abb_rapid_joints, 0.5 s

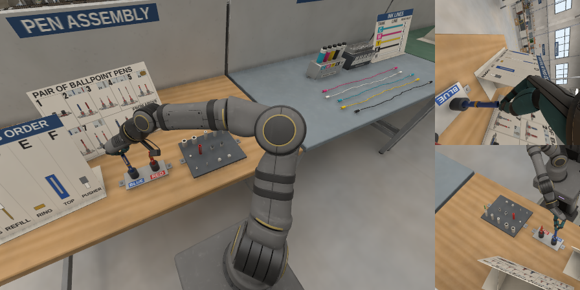R joints 49 39 87 106 -23 27 -61, 492 238 155, 49 8 -87, 0 100 9, 0, tips 12 36 104, 14 44 105, 5 37 58. Torso joints 493. Base. Camera 11 124 614, 60 -29 -74, -44 -90 0
MoveAbsJ [48.9,38.7,87.1,106.3,-23.0,26.8,-61.1], vmax, fine, tool0;
g_MoveTo 0.0;
Set_thumb [12.5,35.6,104.5];
Set_index [14.1,44.3,105.4];
Set_middle [5.4,36.8,57.6];
Set_torso [493.1];
Set_base [0.0,0.0,0.0];

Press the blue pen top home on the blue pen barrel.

MoveAbsJ [48.4,39.0,86.1,107.3,-23.4,25.5,-61.2], vmax, fine, tool0;
Set_thumb [12.8,41.1,103.4];
Set_index [14.2,39.6,104.7];
Set_middle [5.4,36.8,57.7];
